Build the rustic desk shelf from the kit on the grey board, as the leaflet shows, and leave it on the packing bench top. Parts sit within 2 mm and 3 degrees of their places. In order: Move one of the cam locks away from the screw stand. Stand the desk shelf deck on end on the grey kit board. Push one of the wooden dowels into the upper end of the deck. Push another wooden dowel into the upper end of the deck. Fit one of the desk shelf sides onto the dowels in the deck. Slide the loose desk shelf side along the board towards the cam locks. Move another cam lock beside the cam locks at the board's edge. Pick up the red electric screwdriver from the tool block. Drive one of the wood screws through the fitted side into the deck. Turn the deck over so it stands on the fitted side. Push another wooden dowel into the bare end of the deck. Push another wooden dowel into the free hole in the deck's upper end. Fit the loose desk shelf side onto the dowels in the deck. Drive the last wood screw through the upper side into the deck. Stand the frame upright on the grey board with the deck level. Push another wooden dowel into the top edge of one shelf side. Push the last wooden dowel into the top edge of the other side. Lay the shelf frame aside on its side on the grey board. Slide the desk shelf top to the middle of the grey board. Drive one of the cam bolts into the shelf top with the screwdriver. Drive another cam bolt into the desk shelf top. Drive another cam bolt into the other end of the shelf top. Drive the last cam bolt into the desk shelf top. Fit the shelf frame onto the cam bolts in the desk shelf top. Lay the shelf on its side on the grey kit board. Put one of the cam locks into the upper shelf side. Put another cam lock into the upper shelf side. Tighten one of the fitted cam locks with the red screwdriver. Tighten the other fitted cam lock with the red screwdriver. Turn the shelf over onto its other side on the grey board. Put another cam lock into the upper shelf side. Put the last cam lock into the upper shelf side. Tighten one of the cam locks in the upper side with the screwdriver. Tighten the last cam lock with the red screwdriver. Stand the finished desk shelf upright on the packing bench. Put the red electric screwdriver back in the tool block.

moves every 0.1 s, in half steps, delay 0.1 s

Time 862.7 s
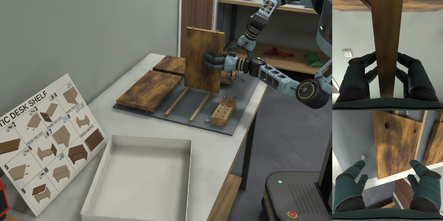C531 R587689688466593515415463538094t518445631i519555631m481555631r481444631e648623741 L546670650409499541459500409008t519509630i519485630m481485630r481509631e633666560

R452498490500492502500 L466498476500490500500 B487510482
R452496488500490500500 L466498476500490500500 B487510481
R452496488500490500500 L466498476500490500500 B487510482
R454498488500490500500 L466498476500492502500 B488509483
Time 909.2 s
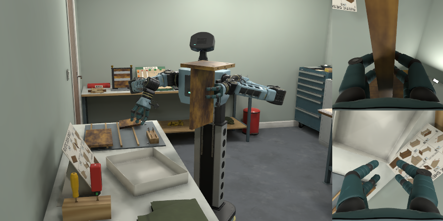C514 R465627681464589472459458419036t519474631i519526631m481526631r481474631e457593768 L553578629434500425575500434008t519509630i519484630m481484630r481509630e659595697

B527526505
B521521504
B515514502
B509508501
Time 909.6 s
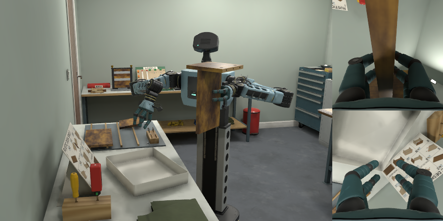C514 R470627667464589472460458419036t519474631i519526631m481526631r481474631e460593754 L557578616435500424576500435008t519509630i519484630m481484630r481509630e663595685

B505504501
B505504501
B509508502
B517513503
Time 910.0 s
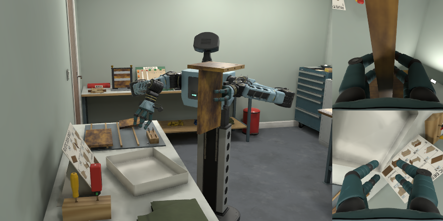C514 R470627665464589471460457419036t519474631i519526631m481526631r481474631e461593750 L558577615435499424576500435008t519509630i519484630m481484630r481509630e664595682

B524519504
B530523505
B536528507
B541532508
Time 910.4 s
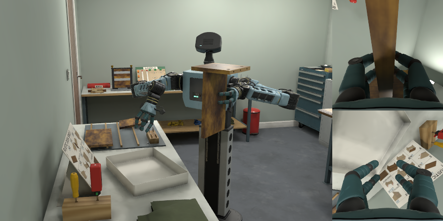C514 R474627648465589471462458418036t519474631i519526631m481526631r481474631e464593734 L562578599436500423577500436008t519509630i519484630m481484630r481509630e667595669

B546536508
B549539509
B553542510
Lt499470481r500456456 B556544510
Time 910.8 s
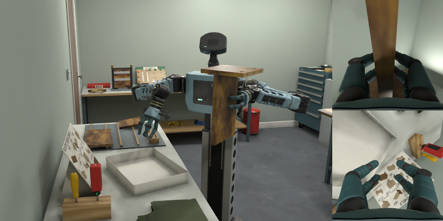C514 R480627621465589470464458417036t519474631i519526631m481526631r481474631e468593706 L570577574438500421579500438008t519509630i519484630m481484630r481509630e673595646

B558546510
B559547511
B559547511
B559546511
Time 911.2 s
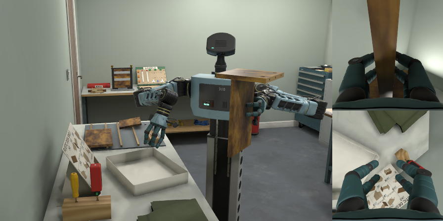C514 R490627587466589469466458416036t519474631i519526631m481526631r481474631e475593672 L581577543441500419581500441008t519509630i519484630m481484630r481509630e682595619

B558546510
B556545510
B553542510
B550539510
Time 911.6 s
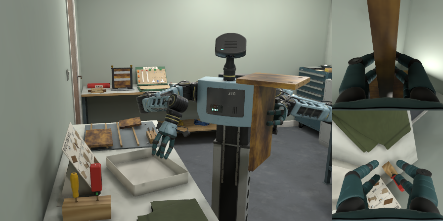C514 R500627556467589468469458415036t519474631i519526631m481526631r481474631e482593641 L592578514443500418582500443008t519509630i519484630m481484630r481509630e690595593

B546536509
B542533507
B537529506
B531524505
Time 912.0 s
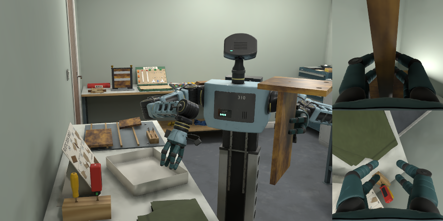C514 R507627532468589467471458414036t519474631i519526631m481526631r481474631e488593617 L601578493445500417583500445008t519509630i519484630m481484630r481509630e697595574

B524519505
B518514504
B511509502
B505504501
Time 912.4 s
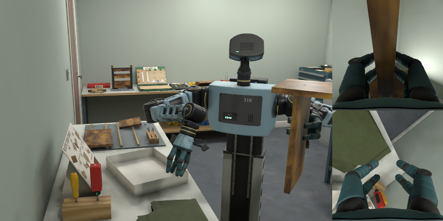C514 R512627521468589467472458414036t519474631i519526631m481526631r481474631e491593606 L605578483446500416584500446008t519509630i519484630m481484630r481509630e701595565

hold
hold
hold
hold
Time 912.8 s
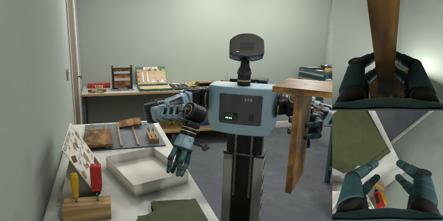C514 R511627522468589467471458414036t519474631i519526631m481526631r481474631e491593605 L605577483446499416584500446008t519509630i519484630m481484630r481509630e701595565

hold
hold
hold
hold
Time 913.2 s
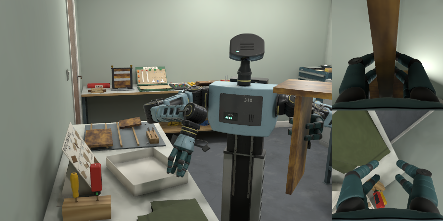C514 R512627521468589467472458414036t519474631i519526631m481526631r481474631e491593605 L605578483446500416584500446008t519509630i519484630m481484630r481509630e701595565

R476490518503496499500t500489500i500511500m500511500r500489500 L498494506
R452482528508492498500
R422470544514486497500
R403462555518482498500
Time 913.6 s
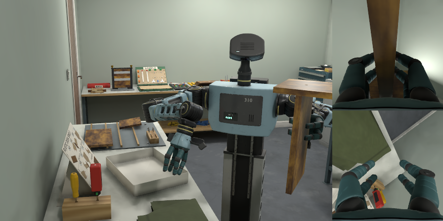C514 R506625524470590469475461411055t519464631i519535631m481535631r481465631e488592609 L605578483446500416584500446008t519509630i519484630m481484630r481509630e701595565

R390460563521480497500
R386458565521480497500
R385458562521480497500
R385456562521480497500e470474548
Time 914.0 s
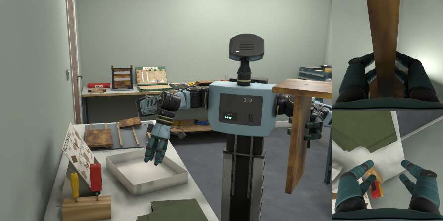C514 R487618535475594477485473405057t519463631i519537631m481536631r481463631e480589618 L605577483446500416584500446008t519509630i519484630m481484630r481509630e701595565

R387458564521480497500e479472539
R387458564521478497500e483472532
R387458564520478499500e488474525
R388458562520478499500e492470519
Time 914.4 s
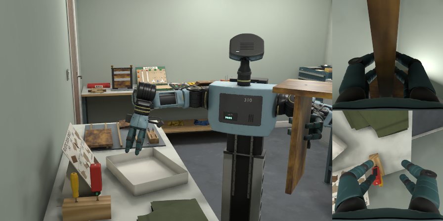C514 R468611545479597486498485401058t519463631i519537631m481536631r481463631e477585625 L605577483446500416584500446008t519509630i519484630m481484630r481509630e701595565

R388460562520480499500e497470512
R388468559520482499500
R389496550517484500500
R394530535514488500500
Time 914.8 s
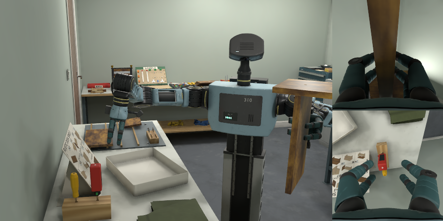C514 R449606555482598494509496400058t519463631i519537631m481536631r481463631e476580627 L605577483446500416584500446008t519509630i519484630m481484630r481509630e701595565

R409562516509492501500
R426580503
R446578497
R462564496
